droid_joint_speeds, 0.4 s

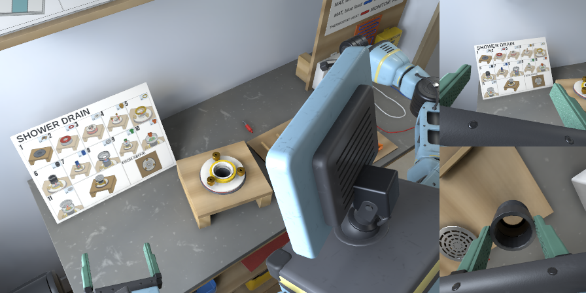R joints 133 65 -111 59 -81 86 -66, 532 -610 927, 0 -1 -100, 85 -52 0, 57. L joints 35 47 47 143 -102 71 -7, 414 373 1180, 93 -36 -7, -36 -88 -29, 110. Torso joints 388. Base. Camera 18 448 1910, 49 -43 -76, -67 -74 -1

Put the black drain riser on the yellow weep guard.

[0.24, 0.00, 0.09, 0.46, -0.04, 0.24, -0.23, 0.57, 0.00, 0.00, 0.00, 0.00, 0.00, 0.00, 0.00, 0.00, 0.001, 0.000, 0.000, 0.000]
